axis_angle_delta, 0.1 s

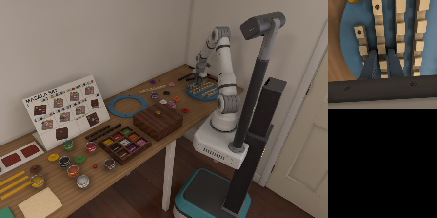R 418 -385 898, 0 0 -100, -96 27 0, 19. Base. Camera -230 1211 1859, 42 -70 -58, -84 -54 5

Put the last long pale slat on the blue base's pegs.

position: 0.7 0.6 3.1
base: 0.0 0.0 0.0
